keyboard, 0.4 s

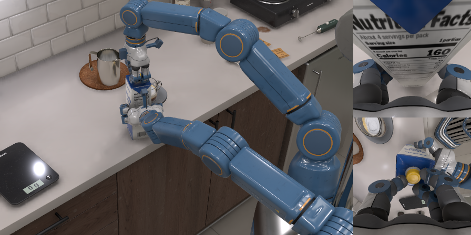R -80 1083 1453, 0 100 0, 44 0 -90, 13, tips 0 -19 115, 17 22 118, -15 11 113. L -66 1217 1440, -27 43 86, 95 -4 32, 61, tips 0 43 115, 16 -40 117, -14 -40 117. Camera 2240, 3 65 76, 100 -4 0

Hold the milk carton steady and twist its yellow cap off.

R> a1 r10 s1 q6 x13 index -1 0 1 middle 0 1 1 L> x15
